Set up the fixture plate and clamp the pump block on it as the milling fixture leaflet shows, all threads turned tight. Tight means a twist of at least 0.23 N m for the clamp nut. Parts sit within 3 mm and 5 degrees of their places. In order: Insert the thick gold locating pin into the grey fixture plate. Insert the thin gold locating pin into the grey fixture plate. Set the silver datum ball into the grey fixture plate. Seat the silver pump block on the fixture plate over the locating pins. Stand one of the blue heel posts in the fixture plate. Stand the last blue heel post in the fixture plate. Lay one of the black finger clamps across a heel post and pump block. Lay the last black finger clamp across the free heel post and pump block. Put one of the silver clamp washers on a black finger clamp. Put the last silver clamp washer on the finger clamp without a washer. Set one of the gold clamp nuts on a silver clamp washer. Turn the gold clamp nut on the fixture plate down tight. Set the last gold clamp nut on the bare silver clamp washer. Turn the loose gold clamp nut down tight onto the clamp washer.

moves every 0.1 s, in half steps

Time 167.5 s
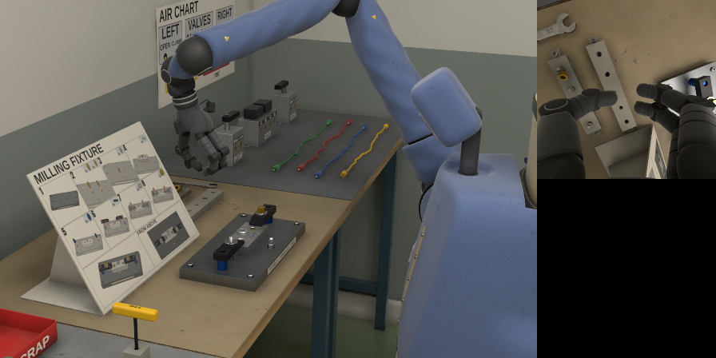C519 R460665735525596510575488435026t500475659i515524660m485523660e548556757

R453512560511442491500e441520443
R445522566513436491500e431538479
R436532576515426492500e435544497
R441540571515430492500e447540506
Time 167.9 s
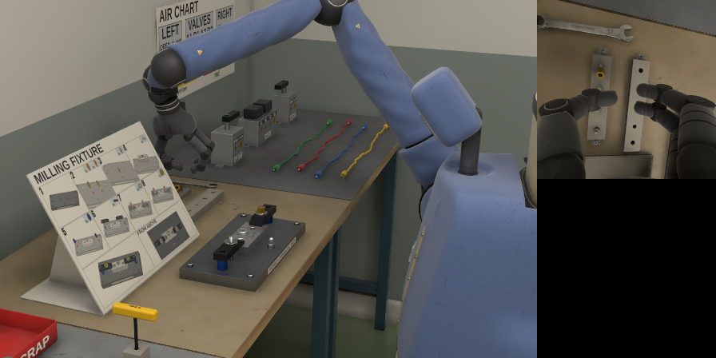C519 R448670750522594528596484477026t500475659i515524660m485523660e536562750

R454548556514442493500e461534514
R470546535511460499500e472526517
R485538517508478500500e484518514
R495524503
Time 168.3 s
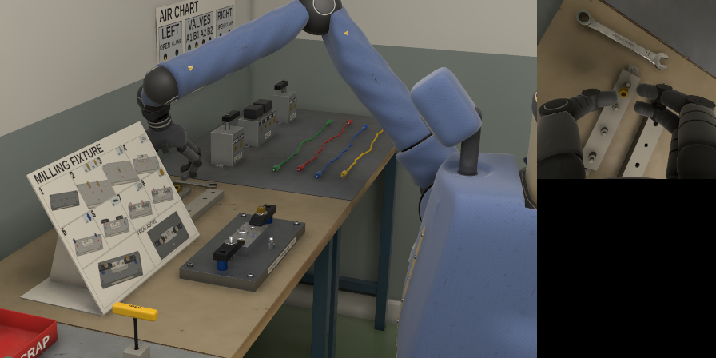C519 R440679759515591539598481506026t500475659i515524660m485523660e530567753

R499514498
R501506496
R502502499499498502500
R502500499
